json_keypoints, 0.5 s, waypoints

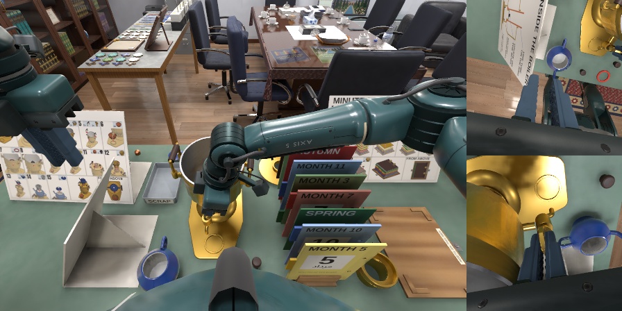R 375 56 171, 1 23 -97, -100 -1 -2, 5. L 338 257 380, 1 0 -100, 0 -100 0, 16. Base. Head 0 45. Camera 109 0 610, 71 0 -70, 0 -100 0
{"right": {"points": [373.1, 28.3, 287.6, 387.2, 56.4, 171.1, 362.4, 56.2, 170.7]}, "left": {"points": [336.8, 257.8, 500.4, 337.8, 239.5, 380.5, 337.7, 275.4, 380.4]}, "base": [0.0, 0.0, 0.000], "head": [0.001, 0.782]}

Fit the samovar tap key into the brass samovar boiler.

{"right": {"points": [376.2, 28.4, 288.6, 389.3, 56.3, 172.2, 369.2, 56.2, 171.7]}, "left": {"points": [338.2, 258.0, 500.0, 339.0, 239.7, 380.0, 338.9, 275.6, 379.9]}, "base": [0.1, 0.2, 0.000]}
